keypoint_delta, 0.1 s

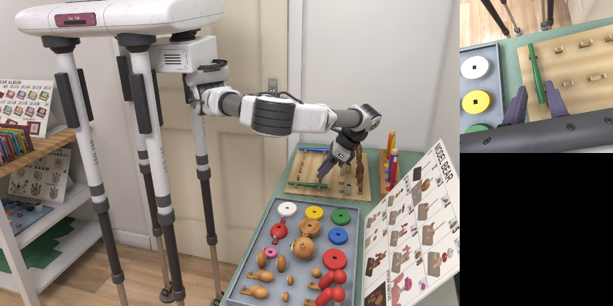R 262 540 1012, -50 85 17, 30 -1 95, 30. Base. Camera 615, -3 41 91, 100 6 0

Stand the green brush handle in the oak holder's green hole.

R498516503470476508469476508 B500500500
